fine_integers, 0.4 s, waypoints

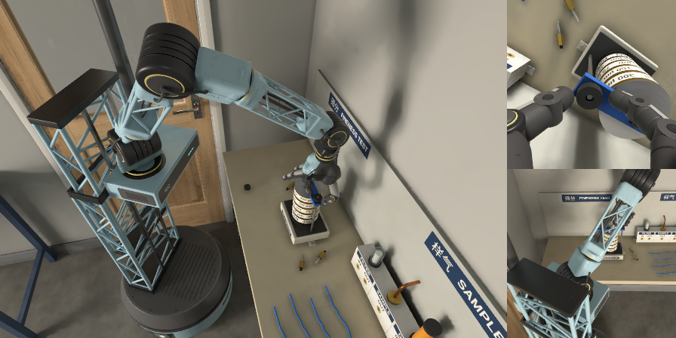R 689 52 267, 0 0 -100, -86 51 0, 39, tips 0 -32 176, 30 125 157, 0 30 178, -30 125 156. Base. Camera 689 -664 1093, -21 67 -71, 96 28 -2
68899,5169,26686,15491,-27295,14,3855,0,-3200,17562,3034,12496,15663,0,2985,17823,-3034,12521,15644,0,0,0

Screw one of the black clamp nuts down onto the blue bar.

68906,5175,26639,22758,-21601,-56,3869,0,-3247,17553,3034,12488,15672,0,2956,17832,-3034,12537,15618,13,0,1
